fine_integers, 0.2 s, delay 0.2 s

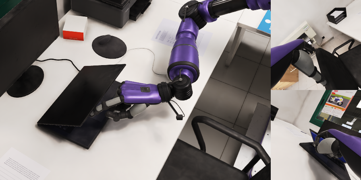R 689 -850 58, 42 -44 -79, 35 -72 59, 0, tips 57 137 166, 50 191 213, 9 70 112, -17 66 102, -39 66 95. L 658 -80 424, 0 0 -100, -100 0 0, 168, tips 26 18 216, 37 -182 218, 7 -183 219, -22 -184 213, -49 -181 180. Camera 1658 -364 1511, -61 -25 -75, -44 89 7
68929,-84965,5802,24511,6425,4139,0,5699,13675,16571,5006,19063,21290,926,7023,11206,-1724,6577,10249,-3874,6608,9544,65802,-8013,42358,-22207,22220,6,16800,2623,1847,21620,3687,-18239,21830,694,-18297,21924,-2194,-18397,21275,-4909,-18078,18000

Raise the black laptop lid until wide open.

68773,-88863,11433,24745,6317,4002,0,5691,13677,16562,4995,19365,21162,928,7026,11200,-1740,6646,10287,-3848,6612,9532,65776,-7984,42359,-22207,22215,5,16800,2623,1847,21620,3688,-18235,21831,694,-18293,21925,-2194,-18396,21275,-4909,-18077,18001
